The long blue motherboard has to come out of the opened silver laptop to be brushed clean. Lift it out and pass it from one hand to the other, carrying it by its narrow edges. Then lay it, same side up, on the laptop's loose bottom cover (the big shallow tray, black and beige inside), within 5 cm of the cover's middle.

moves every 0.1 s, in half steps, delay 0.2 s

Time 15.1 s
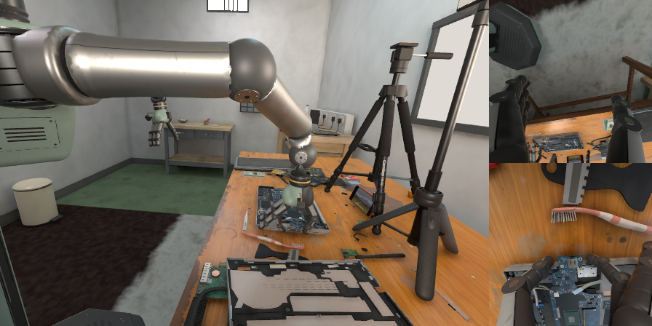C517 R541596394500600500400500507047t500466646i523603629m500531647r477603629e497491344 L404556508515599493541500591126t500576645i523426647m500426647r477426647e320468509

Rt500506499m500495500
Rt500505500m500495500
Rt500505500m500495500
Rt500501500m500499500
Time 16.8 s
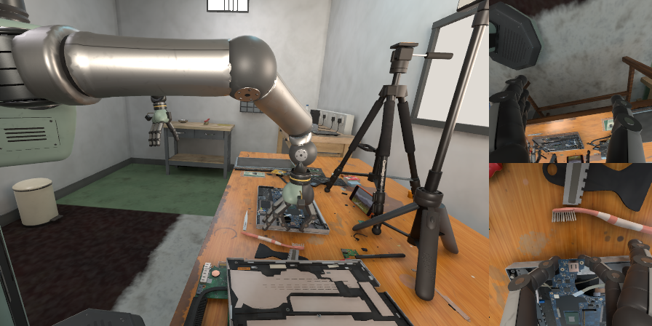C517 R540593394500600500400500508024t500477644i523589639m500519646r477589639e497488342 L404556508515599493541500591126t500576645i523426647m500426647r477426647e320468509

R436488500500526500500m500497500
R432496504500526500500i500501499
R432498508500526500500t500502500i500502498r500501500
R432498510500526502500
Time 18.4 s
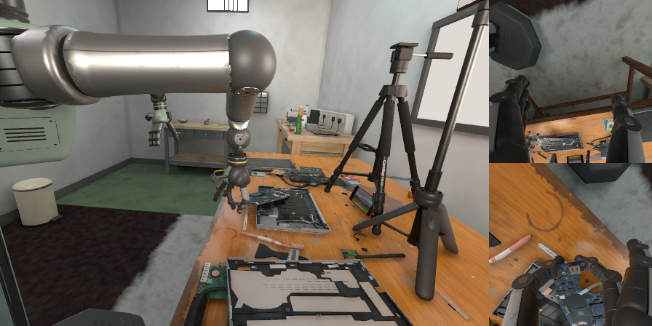C517 R493588413500600500439500579014t500482644i523589639m500514646r477594636e497487347 L404556508515599493541500591126t500576645i523426647m500426647r477426647e320468509

R485498517502514500500m500498500
R490500506500508500500i500501500r500501499
Rt500502500m500498500
Ri500501499
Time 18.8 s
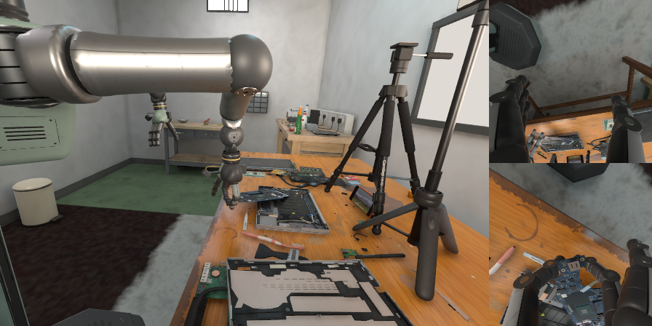C517 R489588418500600500451500587011t500484644i523589639m500512646r477594636e496488351 L404556508515599493541500591126t500576645i523426647m500426647r477426647e320468509

R500498498t500502499i500501499m500497499
Rt500503499
Ri500501500m500497499
R500498498
R502498498
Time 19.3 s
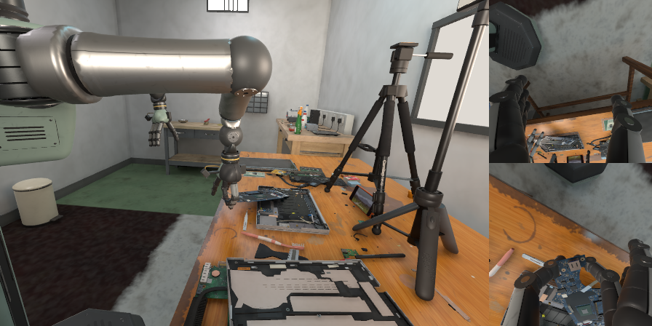C517 R488588418499600500452500588009t500485644i523591638m500511646r477592638e496488351 L404556508515599493541500591126t500576645i523426647m500426647r477426647e320468509

Ri500503498
Ri500504497
hold
hold
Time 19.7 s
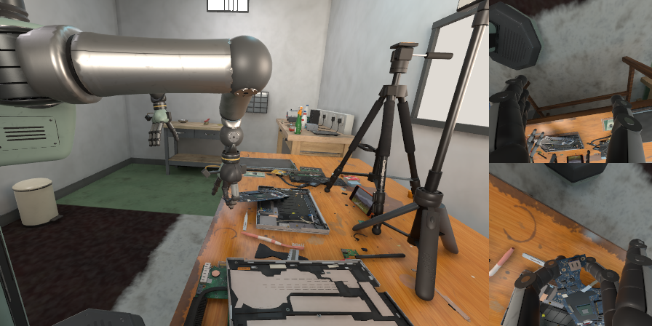C517 R489588418499600500452500588008t500485644i523593637m500511646r477592638e496488351 L404556508515599493541500591126t500576645i523426647m500426647r477426647e320468509

R484498499500504498500
R468498501500510498500
R450498508500516500500e495486524
R437498518500520500500e493484536
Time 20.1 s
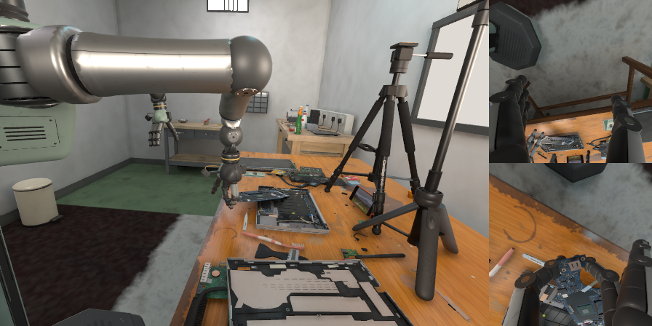C517 R487588418500600500454500589008t500485644i523595635m500511646r477592638e496488352 L404556508515599493541500591126t500576645i523426647m500426647r477426647e320468509

R431498528500524500500e490496548
R431498536500526500500e486506557
R433498542502528500500e482510561
R436498546502528502500m500497499e474498569
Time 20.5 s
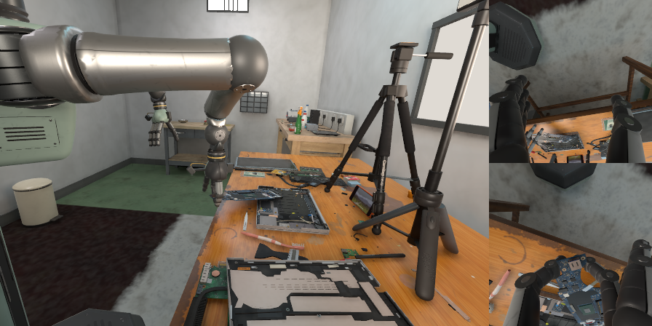C517 R473589423500600500469500595007t500486644i523595635m500510646r477592638e494487362 L404556508515599493541500591126t500576645i523426647m500426647r477426647e320468509

R440498550500528502500e470486571
R444498556500528500500t500502500e467496573
R448498560502528500500i500499500m500499500e464510569
R452498562502528500500
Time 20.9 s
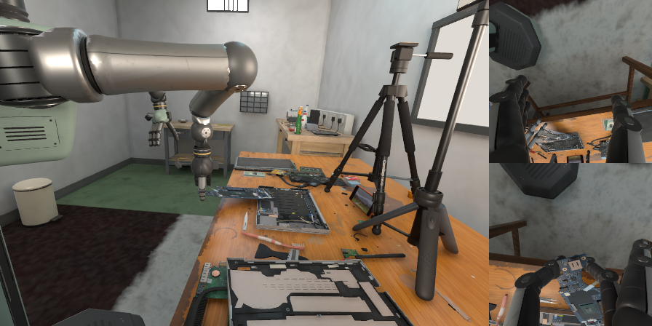C517 R460589434500600500490500599005t500486644i523595635m500509645r477592638e488486377 L404556508515599493541500591126t500576645i523426647m500426647r477426647e320468509

R456500564502528500500t500502499m500498500e458508566
R460500567500528500500t500502499e450492568
R466506565500526500500e452498562
R472514559502522500500e458516552
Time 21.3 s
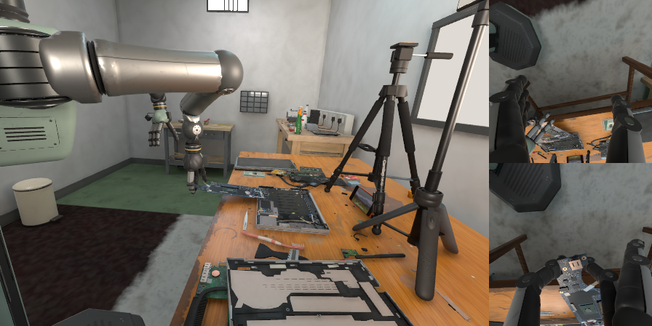C517 R450589449500600500511500599005t500487644i523590639m500509646r477592638e479486392 L404556508515599493541500591126t500576645i523426647m500426647r477426647e320468509

R483528539502516500500t500502500e471526535
R494536514
R500536502
R500532498m500498500
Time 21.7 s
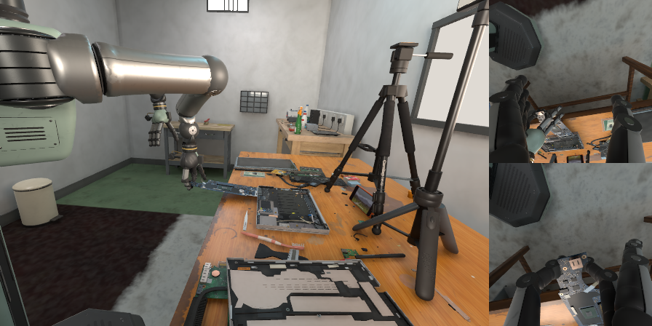C517 R446593460500600500526500597003t500488644i523590639m500508646r477592638e472491400 L404556509515599493541500591126t500576645i523426647m500426647r477426647e320468509

R500530496t500502500
R500530496m500497499
R500530498i500505496m500498500
R500526498
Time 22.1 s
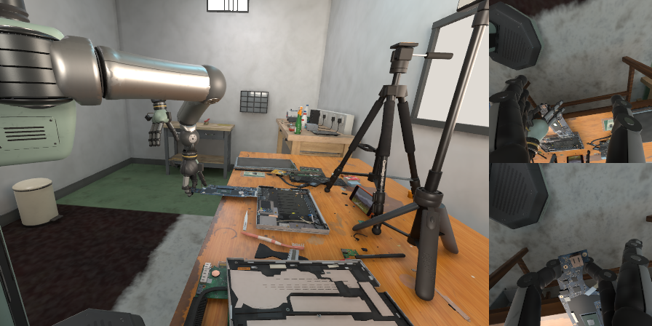C517 R446601460500600500525500597001t500489644i523590639m500508646r477592638e471496401 L404556508515599493541500591126t500576645i523426647m500426647r477426647e320468509

R500514498i500506496
Rt500502499m500497499
hold
hold
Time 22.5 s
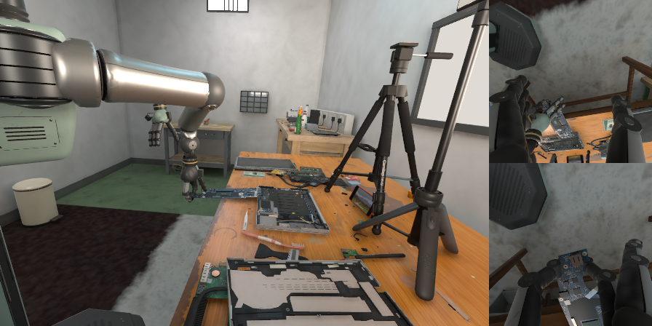C517 R446606460500600500525500597001t500489644i523591638m500507646r477592638e471498401 L404556508515599493541500591126t500576645i523426647m500426647r477426647e320468509

Rt500499501i500501499m500501501
Rt500484506i500495503m500517506r500497502
Rt500461508i500492505m500543507r500489506
Rt500446503i500488507m500551503r500489506
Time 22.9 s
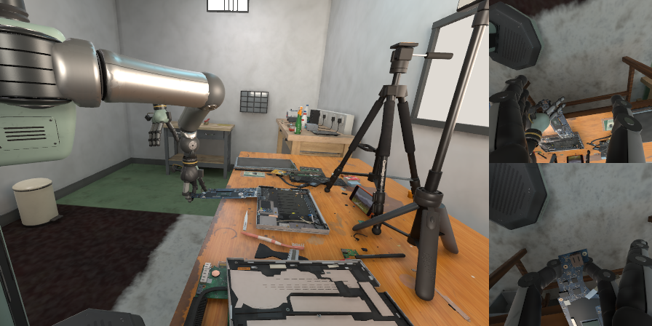C517 R446606460500600500525500597005t500487645i523592638m500510648r477592638e471498401 L404556508515599493541500591126t500576645i523426647m500426647r477426647e320468509

Rt500451498i500487506m500550496r500487506
Rt500464494i500491503r500493502
Rt500479494i500494501m500519494r500493502
Ri500502498r500501499
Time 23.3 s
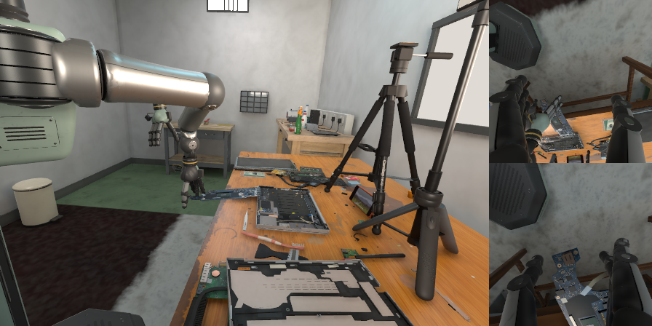C517 R446606460500600500525500597113t500435649i523572649m500566650r477573649e471498401 L404556508515599493541500591126t500576645i523426647m500426647r477426647e320468509

Ri500503497r500504497
R500490496r500506496
R500476498r500502498
R500456498
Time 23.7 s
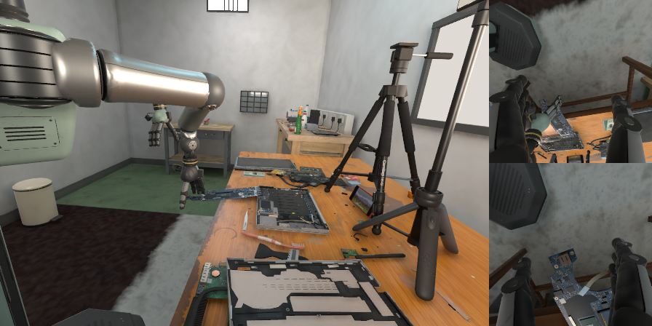C517 R446605460500600500525500597126t500425646i523573647m500574646r477574648e471498401 L404556508515599493541500591126t500576645i523426647m500426647r477426647e320468509

R500436496
R508422490500498500500
R519422479498492500500
R533430469498482500500e521432467
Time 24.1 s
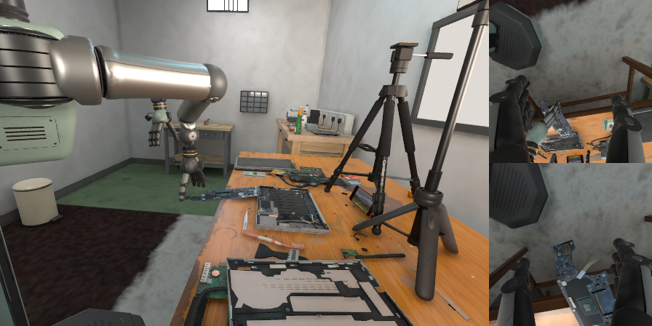C517 R446592460500600501525499597126t500424645i523574647m500574646r477574647e473491398 L404556508515599493541500591126t500576645i523426647m500426647r477426647e320468509

R546444456500472500500e526432455
R556452446500466500500e532448445
R562458442498464500500e534460439
R564458442498464500500e530466439
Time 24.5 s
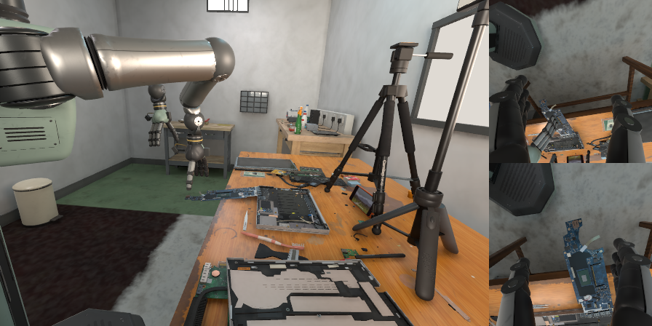C517 R456579451500600501506499600126t500424645i523574647m500574646r477574647e480477388 L404556508515599493541500591126t500576645i523426647m500426647r477426647e320468509

R562460442498464500500e528466435
R562458442498464500500e524464433 L504500494
R562458440498464500500e520466433 L513506484500498500500
R564460440498464500500e516470433 L527514471500494502500
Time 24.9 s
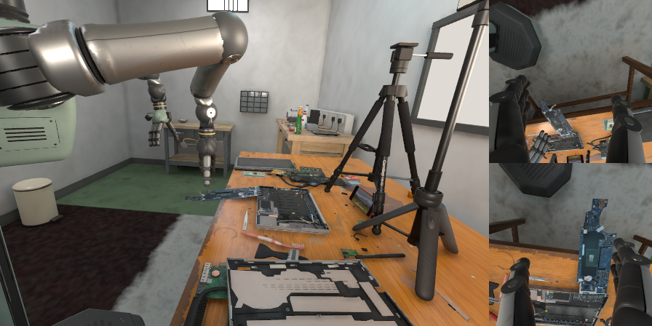C517 R469570439500600500478500598126t500424645i523574647m500574646r477574647e486469373 L404556508515599493541500591126t500576645i523426647m500426647r477426647e320468509

R566460442500464500500e512472434 L539522459500490504500
R566466448500464500500e508476444 L552530448498490504500
R560470456498464500500 L562534440498488504500
R555476464498464500500 L566536436498486504500
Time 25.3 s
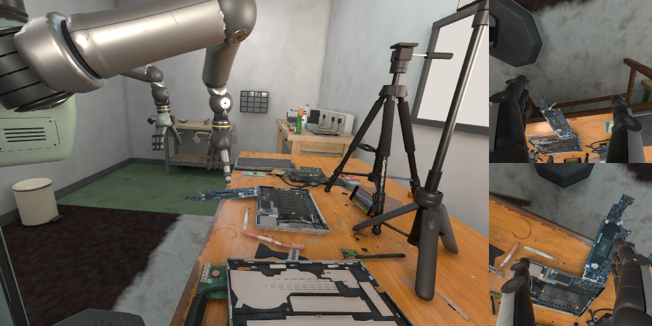C517 R483562426500600500453499588126t500424645i523574647m500574646r477574647e489463358 L412561500513599493535502594126t500576645i523426647m500426647r477426647e331468510

R553480468498464500500 L566538434498486504500
R551482470500464500500 L566538436500486502500
R553484472500462500500 L566538434500486502500e597516481
R553486472500464498500 L564536436498486504500e595516475
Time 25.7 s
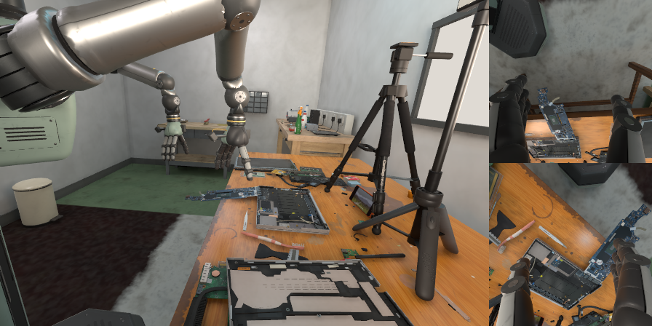C517 R495558419499600500430499572126t500424645i523574647m500574646r477574647e490460350 L427569486511599493525504597126t500576645i523426647m500426647r477426647e352470508

R553486472498464498500 L564536436498488504500e591524473
R553484474498464500500 L566538436498488504500e593530467
R553484474498464500500 L566538436498486504500e591532461
R551486474500464500500 L566536444498488502500e583532457
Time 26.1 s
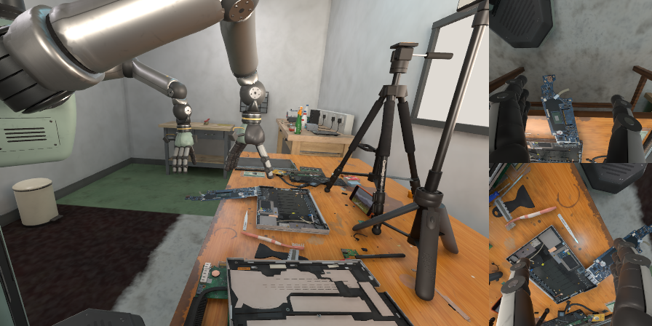C517 R507555414499600500413500550126t500424645i523574647m500574646r477574647e489458346 L441578472508599493515506599126t500576645i523426647m500426647r477426647e372475502

R551484474500464500500 L566534456500492500500e574532455
R549484474500464500500 L567530472500494500500e566532456
R547486476500466498500 L564526486e558530456
R537488481500472498500e502504504 L554520494e545522462
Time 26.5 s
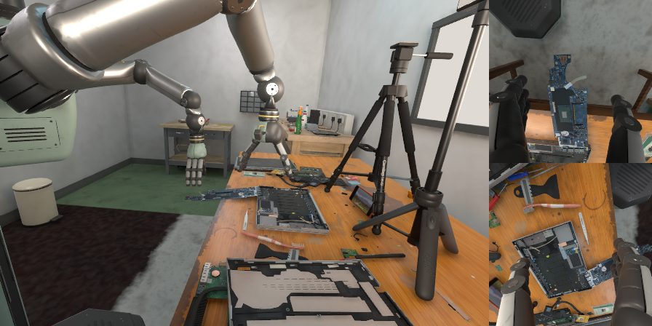C517 R519552408499600500403499524126t500424645i523574647m500574646r477574647e488456343 L456586462506600493507507599126t500576645i523426647m500426647r477426647e389481492

R526490487498480500500e504510506 L540514497
R514494494500490500500e504510508 L524508499
R502496498500496498500
hold
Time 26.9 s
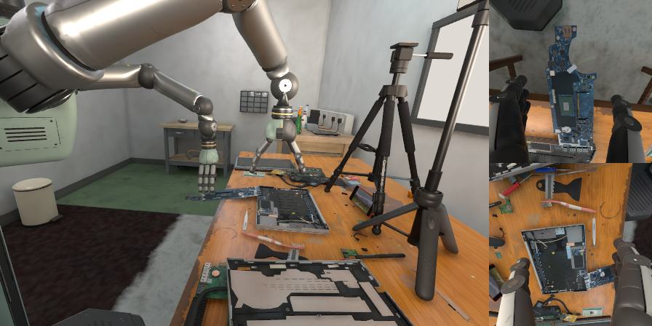C517 R526551405499600500400499509126t500424645i523574647m500574646r477574647e489457343 L466590461506600493507507599126t500576645i523426647m500426647r477426647e396485486

R496496500 L496496500
hold
hold
hold
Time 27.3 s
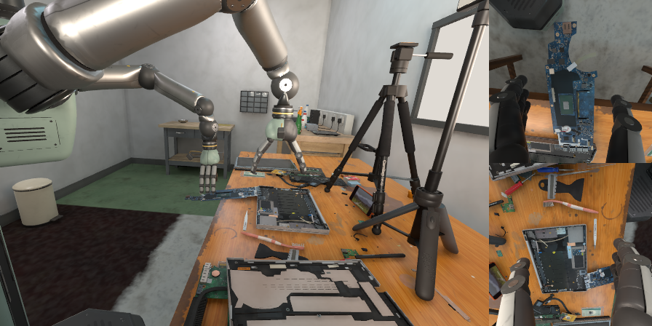C517 R526550404500600500400500509126t500424645i523574647m500574646r477574647e489457343 L466590461506600493507507599126t500576645i523426647m500426647r477426647e396485486

R494498502
L496500502
hold
hold
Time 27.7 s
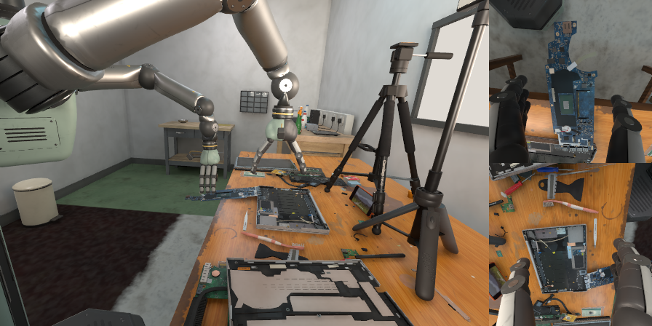C517 R525551405500600500400500509126t500424645i523574647m500574646r477574647e489457343 L466590461506600493507507599126t500576645i523426647m500426647r477426647e396485486

hold
L494506496500496500500
L490516494500490500500
L484528495500482500500
L484536495500480498500
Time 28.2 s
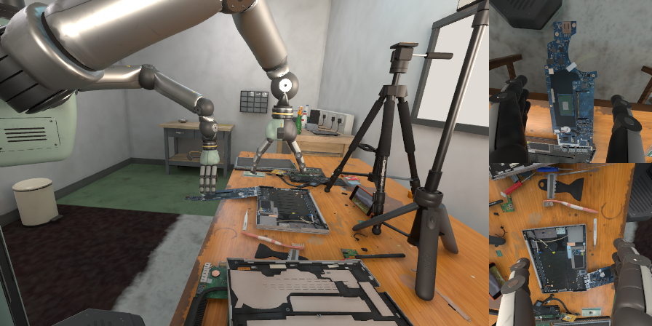C517 R525551405500600500400500509126t500424645i523574647m500574646r477574647e489457343 L465591461506600493505507600126t500576645i523426647m500426647r477426647e396486486

L488538494500486498500
L496536494
L500534496500500500500
L500534496
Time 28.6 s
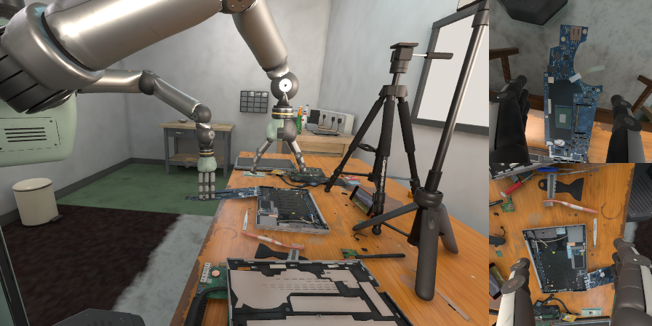C517 R525551405500600500400500509126t500424645i523574647m500574646r477574647e489457343 L463599460508600494494507600126t500576645i523426647m500426647r477426647e396492487

L500534498
R496498500 L500534498
L500532498
L500526498
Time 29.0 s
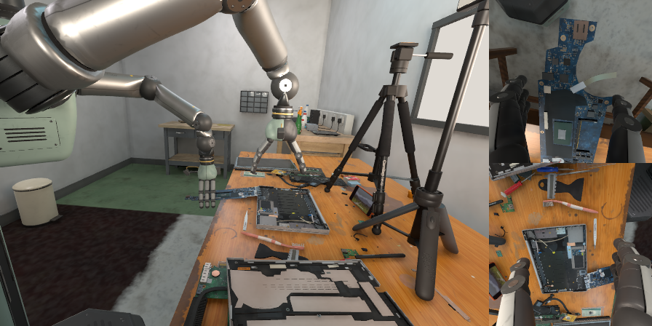C517 R525551405500600500400500509126t500424645i523574647m500574646r477574647e489457343 L464607459507600494494507600126t500576645i523426647m500426647r477426647e397498485

L498514500
L498504500
hold
hold
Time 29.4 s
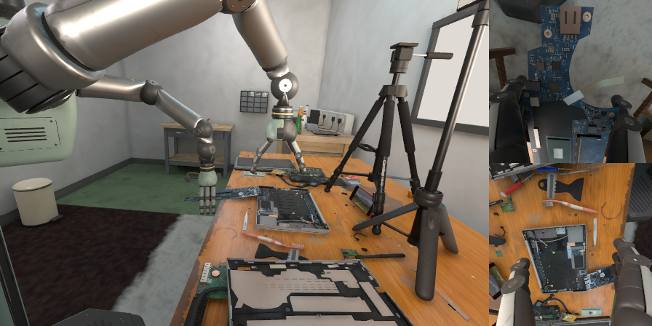C517 R525551405500600500400500509126t500424645i523574647m500574646r477574647e489457343 L464612458507600493494507600126t500576645i523426647m500426647r477426647e398500484

hold
Lt500498500i500502500m500502500r500502500
Lt500495500i500505500m500505500r500505500
Lt500495500i500505500m500505500r500505500
Lt500495500i500505500m500505500r500505500
Lt500496500i500504500m500504500r500504500
Li500505500m500505500r500505500
Lt500497500i500504500m500504500r500504500
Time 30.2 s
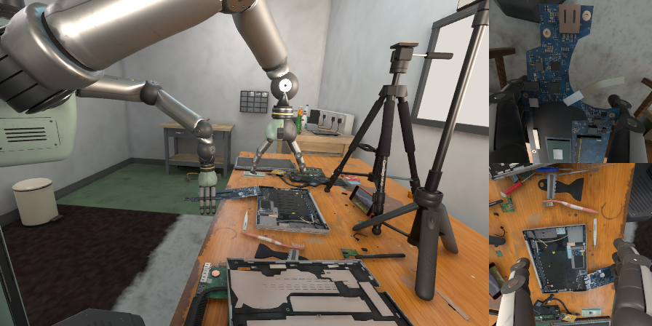C517 R525551405500600500400500509126t500424645i523574647m500574646r477574647e489457343 L464612458507600494494507600117t500569645i523434647m500434647r477434647e398500484

Lt500497500i500504500m500504500r500504500
Lt500497500i500504500m500504500r500504500
Lt500497500i500504500m500504500r500504500
Lt500497500i500504500m500504500r500504500
Lt500497500i500504500m500504500r500504500
Lt500496500i500504500m500504500r500504500
Li500504500m500504500r500504500
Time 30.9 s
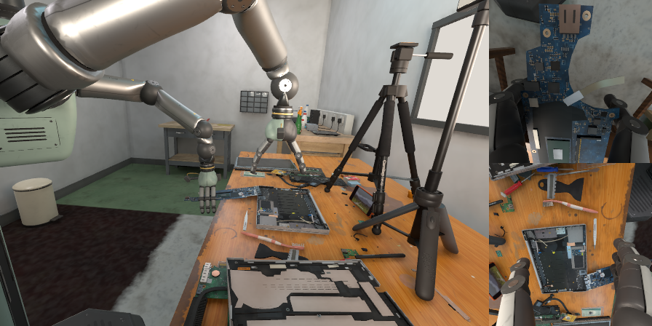C517 R525551405500600500400500509126t500424645i523574647m500574646r477574647e489457343 L464612458507600494494507600104t500563646i523442647m500442647r477442647e398500484

Lt500496500i500504500m500504500r500504500
Lt500496500i500504500m500504500r500504500
Lt500496499i500505500m500504500r500504500
Lt500496499i500505500m500504500r500504500
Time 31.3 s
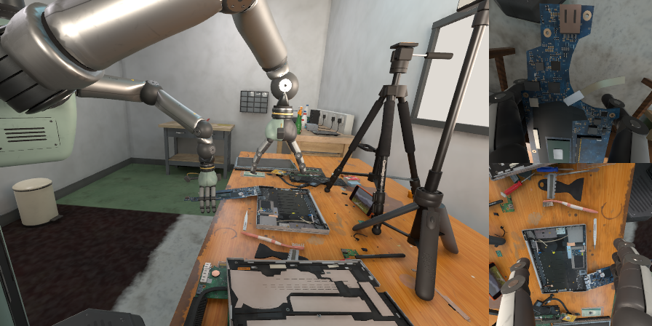C517 R525551405500600500400500509126t500424645i523574647m500574646r477574647e489457343 L464612458507600494494507600095t500559646i523446647m500446647r477446647e398500484

Lt500496500i500505500m500505500r500505500
Lt500496500i500505500m500505500
Lt500501500i500499500m500505500r500505500
Lm500505500r500505500
Lm500499500r500505500
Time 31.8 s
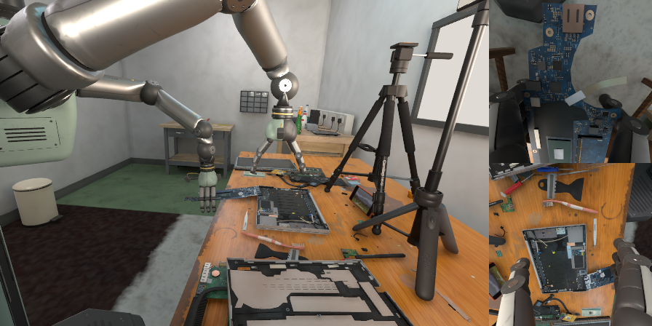C517 R525551405500600500400500509126t500424645i523574647m500574646r477574647e489457343 L464612458507600494494507600086t500555645i523451647m500452647r477451647e398500484

Lm500499500r500505500
Lt500496500i500501500m500501500r500499500
Lt500481500i500508500m500509500r500505500
Lt500467497i500515500m500516499r500512499
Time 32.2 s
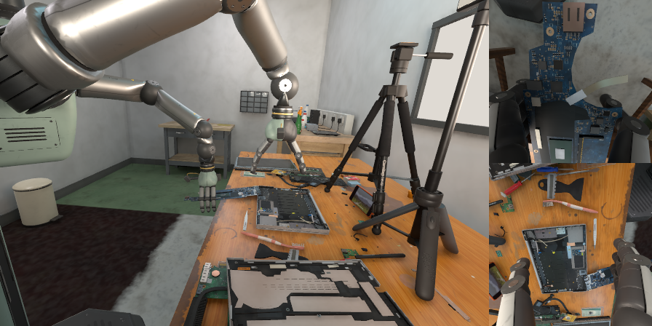C517 R525551405500600500400500509126t500424645i523574647m500574646r477574647e489457343 L464612458507600494494507600086t500557645i523449647m500453647r477456647e398500484

Lt500460493i500520499m500520498r500521497
Lt500469494i500517499m500519498r500520497
Lt500474494i500519498m500521497r500521497
Lt500479496
